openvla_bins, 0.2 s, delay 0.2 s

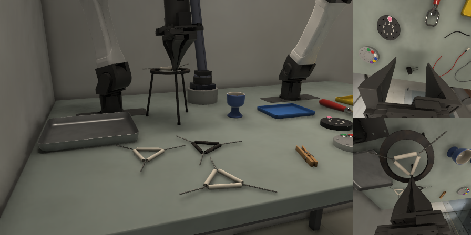R -4 -125 689, 6 98 20, 95 -12 29, 1. L 483 -76 625, 0 94 35, 95 -10 29, 75. Camera 223, -1 -96 -29

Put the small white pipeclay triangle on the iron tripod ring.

128 128 128 128 128 128 93 128 128 128 128 128 128 255
